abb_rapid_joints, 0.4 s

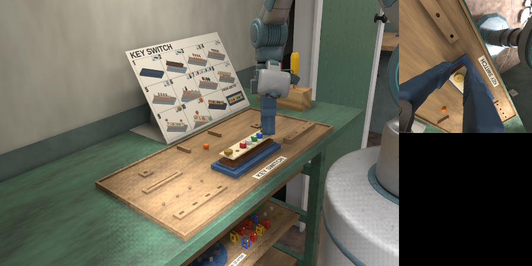R joints 4 35 117 7 38 -73, 471 -10 69, -16 8 -98, -88 44 18, 29. Torso joints 219. Camera -243 485 442, 85 -35 -40, -41 -91 -6
MoveAbsJ [3.6,34.9,116.7,6.7,37.7,-72.5], vmax, fine, tool0;
g_MoveTo 28.9;
Set_torso [219.1];

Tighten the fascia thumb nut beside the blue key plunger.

MoveAbsJ [0.1,35.4,115.5,-7.3,38.1,-111.1], vmax, fine, tool0;
